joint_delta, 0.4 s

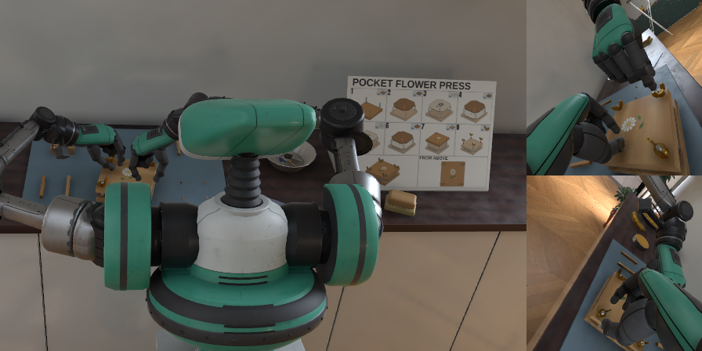R joints 119 12 -102 88 112 -46 -17, 495 151 96, 2 -1 -100, 8 100 -1, 14, tips 15 26 124, 15 68 125, 6 43 74, -10 40 66, -21 39 60. L joints 97 68 -89 88 146 -55 -77, 577 226 71, 11 -38 -92, -27 88 -40, 0, tips 15 -36 124, 16 -57 125, 6 -44 74, -10 -40 66, -21 -39 59. Torso joints 129. Base. Camera -918 218 1184, 78 -19 -60, -15 -98 12

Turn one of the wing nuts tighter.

R488495510482516484478501t500500500i500500500m500500500r500500500l501500500 L491496497494502503490518t499518503i500499500m500500500r500500500l500500500 B500500500
